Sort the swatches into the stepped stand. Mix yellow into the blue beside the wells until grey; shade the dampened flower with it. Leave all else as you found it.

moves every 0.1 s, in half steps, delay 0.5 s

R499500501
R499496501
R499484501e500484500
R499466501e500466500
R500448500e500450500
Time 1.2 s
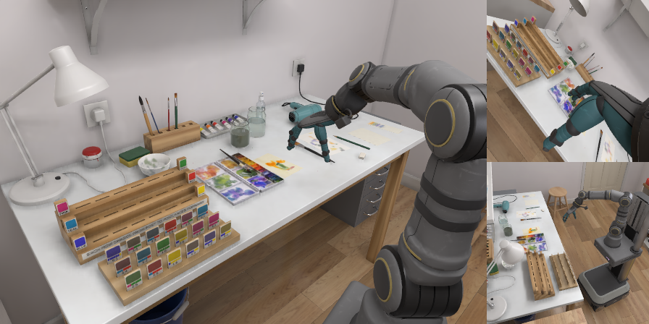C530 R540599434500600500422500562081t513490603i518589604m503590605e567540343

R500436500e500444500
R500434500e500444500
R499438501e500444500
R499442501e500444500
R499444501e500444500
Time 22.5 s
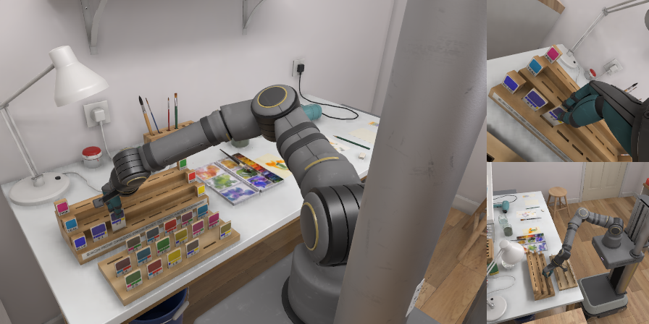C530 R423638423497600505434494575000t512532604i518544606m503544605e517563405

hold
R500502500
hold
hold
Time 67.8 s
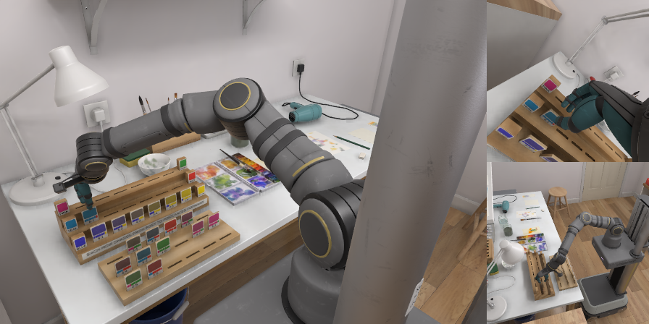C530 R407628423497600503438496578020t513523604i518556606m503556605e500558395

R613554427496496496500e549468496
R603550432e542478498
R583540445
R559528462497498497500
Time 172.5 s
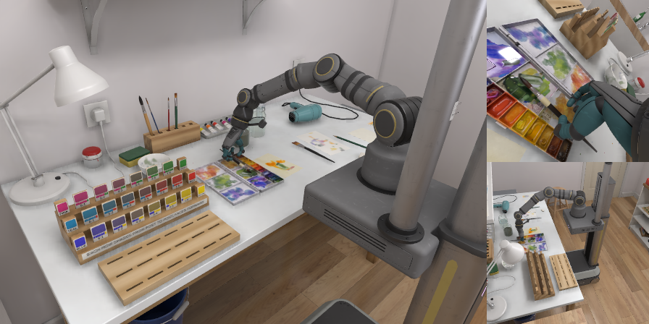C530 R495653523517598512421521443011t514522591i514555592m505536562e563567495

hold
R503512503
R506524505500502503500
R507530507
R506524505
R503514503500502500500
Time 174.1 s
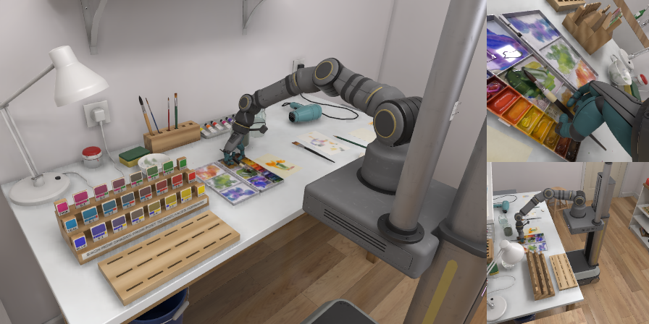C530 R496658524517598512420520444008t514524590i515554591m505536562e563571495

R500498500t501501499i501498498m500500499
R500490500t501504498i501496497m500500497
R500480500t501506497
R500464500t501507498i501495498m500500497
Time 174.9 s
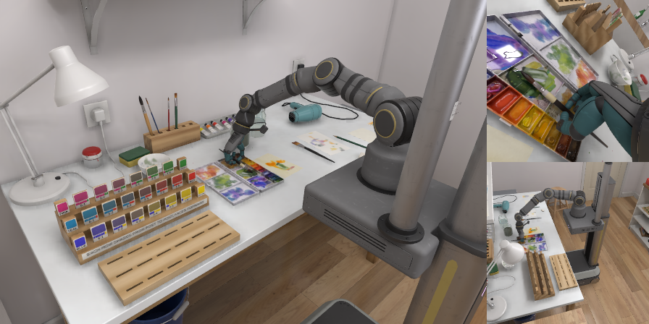C530 R496658524517598512420520444001t515528590i516547591m505536561e563570495

R500496500
Rm500500498
hold
hold
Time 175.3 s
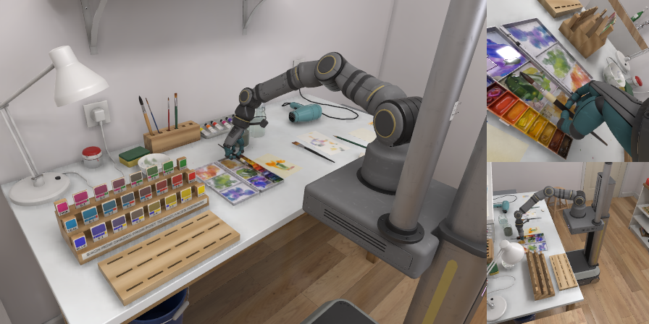C530 R496652524517598512420521444000t515530590i516546592m505536557e564566495

R503482514510502507500t501505498m500501499
R510462528520504513500t501504498
R515442540531508520500i500495497
R516434547536510522500
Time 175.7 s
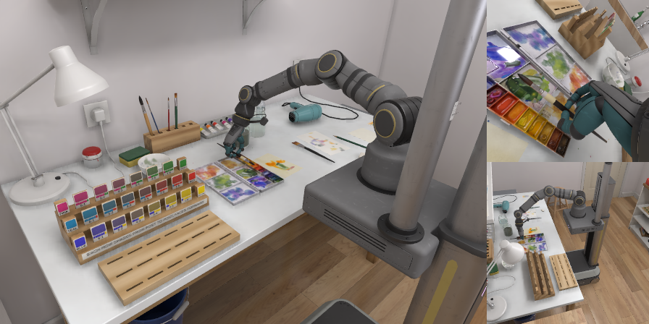C530 R496651524517598512420521444000t514530590i516546592m505536555e564565495

R516430550539510525500t501504498
R516428550541510527500i501496498
R516428550541510527500
R515428552541510527500t501504499
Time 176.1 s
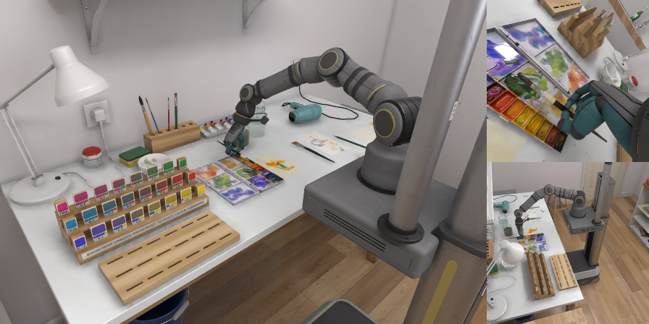C530 R496649526515598517419521446000t514530590i516546592m505537553e566562495

R515430552541510527500
R514432553541510527500
R517436556542512525500m500500501
R517442562542510525500
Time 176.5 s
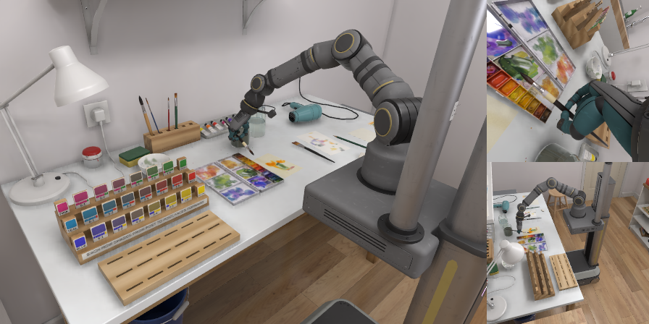C530 R498638535503593537413520455000t515529590i516546592m505537553e575550493

R519444574538510524500
R521446590534508523500
R525450609529508519500
R528458623526508516500
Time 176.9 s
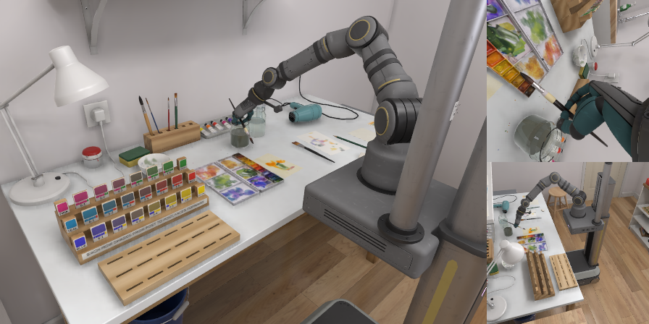C530 R500626544492582557408516465000t515529591i516546592m505537553e582542490

R531464632525506514500
R531470635523506516500
R531472632522506515500
R529476622520506513500
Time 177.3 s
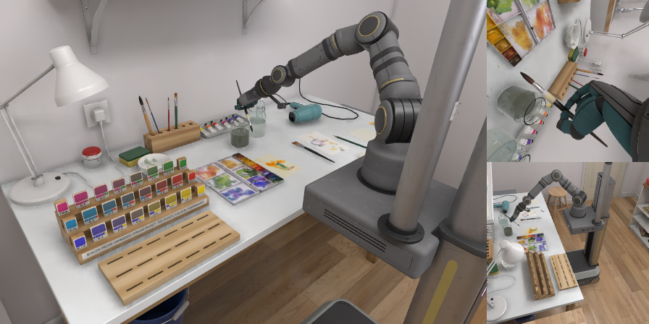C530 R503616556486566574404510473000t515529591i516546592m505537554e587540490

R525482597517506511500
R519490569
R512494538507502504500
R505498518
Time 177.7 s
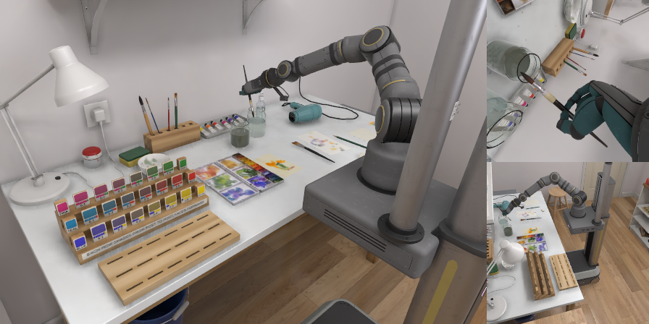C530 R507609577484553583403505478000t515529591i516546592m505537554e593551497

hold
hold
hold
hold
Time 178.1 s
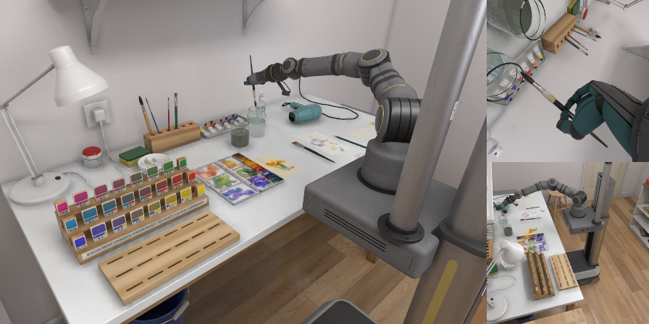C530 R511605594483544588402501481000t515529591i516546592m505537554e594566501

hold
R503528497
R506556497501502501500
R506582497
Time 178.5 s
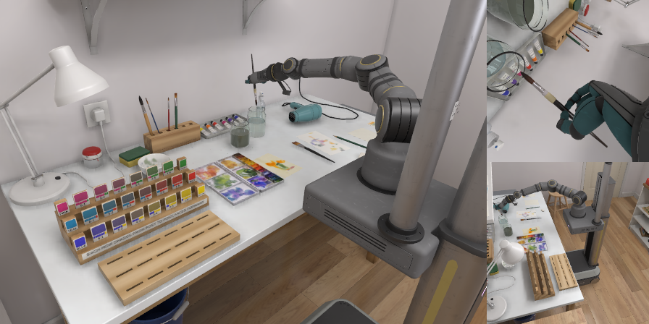C530 R511605597483542589402500481000t515529591i516546592m505537554e594568502

R504590498
R504586498
R503572500
R497548500
R491518498
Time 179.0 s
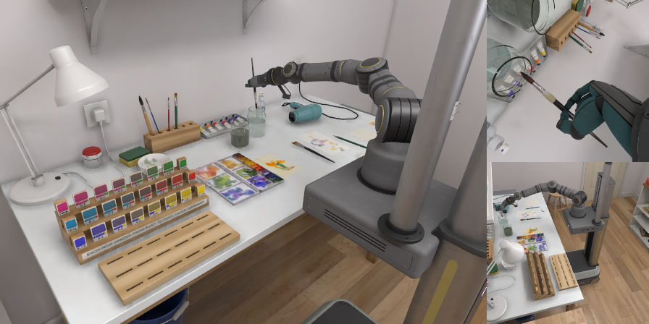C530 R512610596483542589402500481000t515529591i516546592m505537554e595570502

R491474498
R496432499
R500402500
R504390496
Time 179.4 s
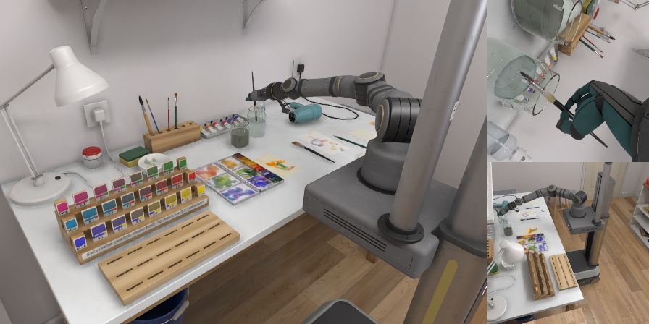C530 R512624596483542589402500482000t515529591i516546592m505537554e595581503

R503400467
R503424435
R505466399
R507504379497498500500
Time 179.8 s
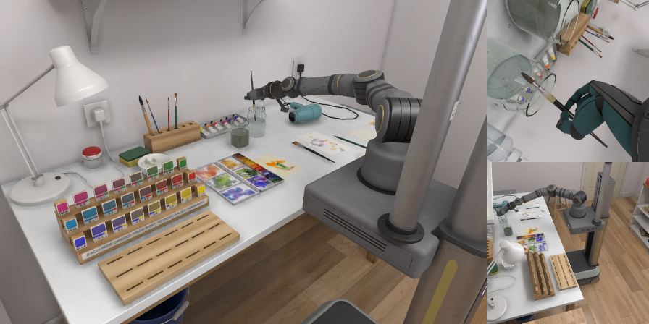C530 R511619596484542589402500482000t515529591i516546592m505537554e594579503

R510536382490488496500
R510552395483476492500
R508566399477466490500
R507578398477462490500
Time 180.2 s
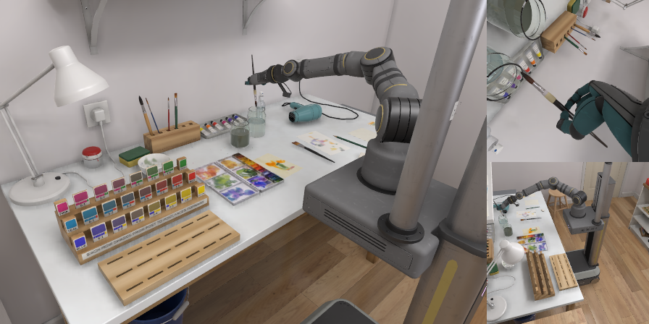C530 R511604590483541590402500482000t515529591i516546592m505537554e597563501

R505584391477460490500
R505586388477460490500
R504586389477460490500
R505584394477462490500e534566501
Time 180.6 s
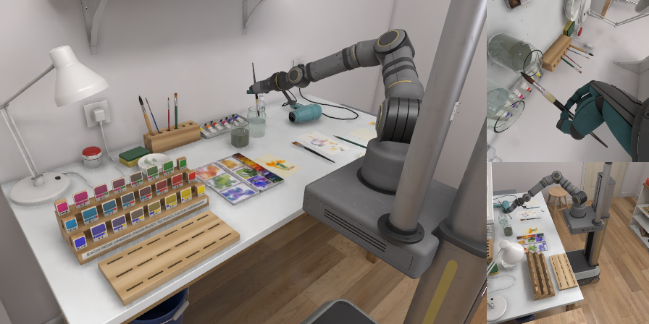C530 R513609571478547586403501475000t515529591i516546592m505537554e603551496

R503576405478466491500e524556500
R502564421483472492500e516548501
R500546441487480493500e510538501
R501532460491486495500e506522500
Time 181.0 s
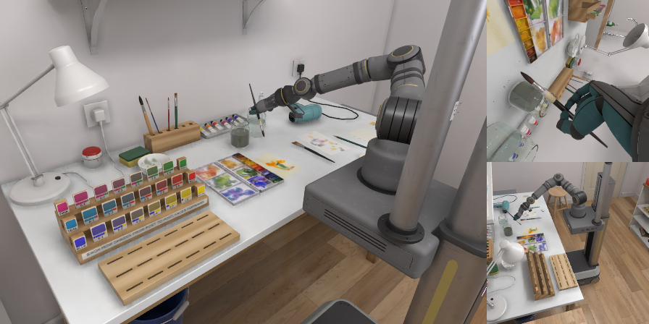C530 R514623553464559572411502454000t515529591i516546592m505537554e614561496

R500518479494492497500e503512500
R501508490
hold
hold
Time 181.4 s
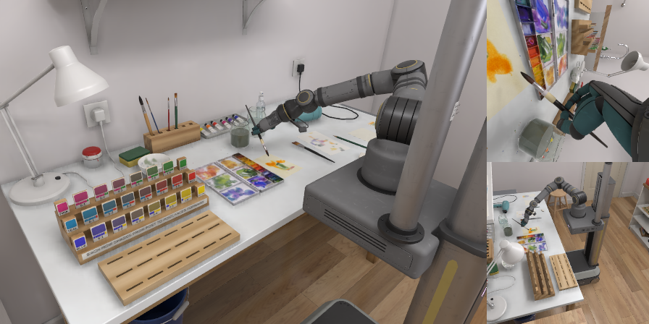C530 R514636538456568558421501439000t515529591i516546592m505537554e619570497

hold
R500510503
R500522506500502500500
R500528506
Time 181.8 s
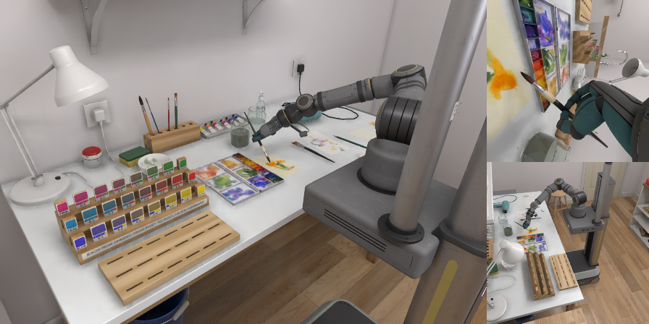C530 R514639534454571554424500435000t515529591i516546592m505537554e619573497

R498524509
R485514519
R474506531
R474494528
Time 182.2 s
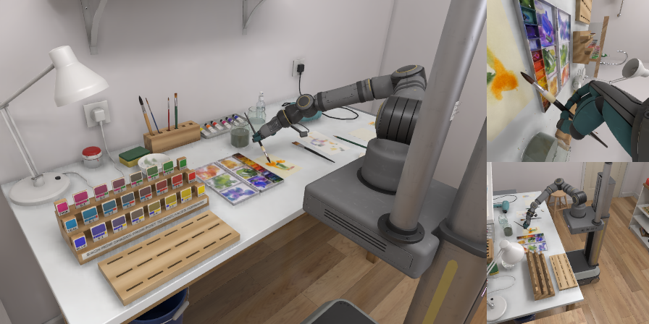C530 R514640534454571554424500435000t515529591i516546592m505537554e619574497

R487486518
R515486489
R540494466
R540504466
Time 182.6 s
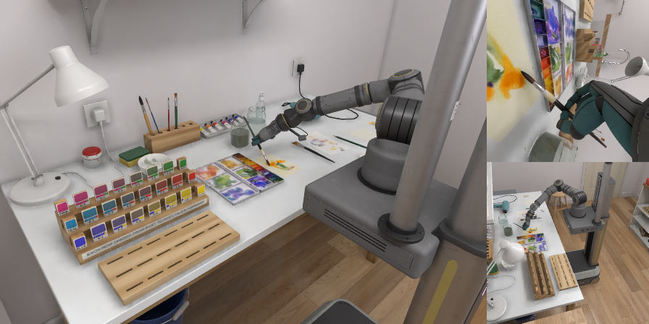C530 R513644536454571554423500436000t515529591i516546592m505537554e618577497

R522512482
R497512506
R481508523
R473502532
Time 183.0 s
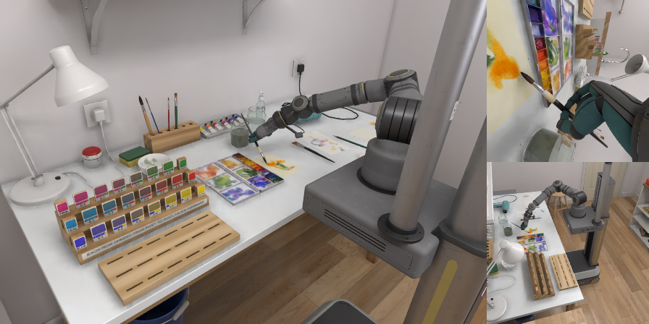C530 R512642537455571554423500436000t515529591i516546592m505537554e616577498

R472498534
R479492526
R492486512
R525488479
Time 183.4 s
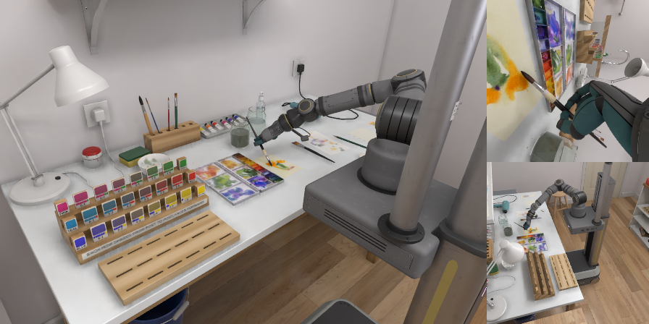C530 R515643535455571554423500436000t515529591i516546592m505537554e620577496

R553494448
R552504450
R528512472
R497512506
